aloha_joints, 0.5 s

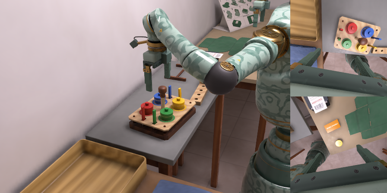R joints 148 79 -125 117 146 -123 70, 382 -400 224, 0 -1 -100, 14 -99 1, 110. L joints 111 98 -80 112 155 -145 81, 323 514 232, 0 0 -100, 15 -99 0, 110. Torso joints 310. Base. Camera -338 1256 705, 62 -63 -47, -73 -68 -5
[1.931, 1.708, -1.394, 1.946, 2.699, -2.527, 1.411, 1.00, 2.592, 1.383, -2.189, 2.044, 2.554, -2.143, 1.229, 1.00, 0.310, 0.000, 0.000, 0.000]

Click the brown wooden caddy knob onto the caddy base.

done
